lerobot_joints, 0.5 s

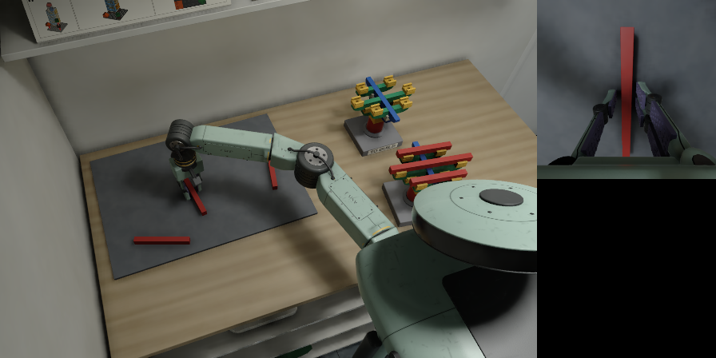R joints -9 94 -89 55 -87 94 -126, 761 398 35, 0 0 -100, -18 98 0, 30. Torso joints 613. Base. Camera -94 456 1250, 55 -20 -81, -32 -95 1
{"j1.pos": -8.9, "j2.pos": 94.1, "j3.pos": -88.7, "j4.pos": 55.5, "j5.pos": -87.2, "j6.pos": 93.7, "j7.pos": -125.9, "grip.pos": 25, "t1.pos": 612.8, "forward.pos": 0.0, "left.pos": 0.0, "turn_left.pos": 0.0}

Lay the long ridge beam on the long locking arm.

{"j1.pos": -8.8, "j2.pos": 94.0, "j3.pos": -88.8, "j4.pos": 55.7, "j5.pos": -87.3, "j6.pos": 93.5, "j7.pos": -125.8, "grip.pos": 0, "t1.pos": 612.8, "forward.pos": 0.0, "left.pos": 0.0, "turn_left.pos": 0.0}
